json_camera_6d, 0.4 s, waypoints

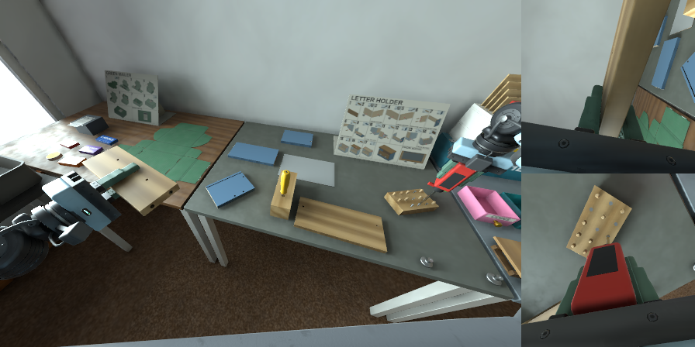R 594 14 541, 5 65 76, 77 46 -45, 42. L -283 -2 391, 52 -60 60, 1 71 70, 16. Base. Head -3 45. Camera 1345, 0 -71 -70
{"right": {"position": [0.594, 0.014, 0.541], "rotation": [0.637, -0.604, 0.480, 0.770, 0.457, -0.446], "gripper": 0.042}, "left": {"position": [-0.283, -0.002, 0.391], "rotation": [0.851, 0.360, -0.381, 0.012, 0.714, 0.700], "gripper": 0.016}, "base": [0.000, 0.000, 0.000], "head": [-0.052, 0.778]}

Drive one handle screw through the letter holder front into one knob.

{"right": {"position": [0.595, 0.020, 0.546], "rotation": [0.637, -0.601, 0.483, 0.770, 0.456, -0.447], "gripper": 0.032}, "left": {"position": [-0.282, -0.003, 0.391], "rotation": [0.852, 0.360, -0.381, 0.012, 0.713, 0.701], "gripper": 0.000}, "base": [0.000, 0.000, 0.000], "head": [-0.052, 0.778]}
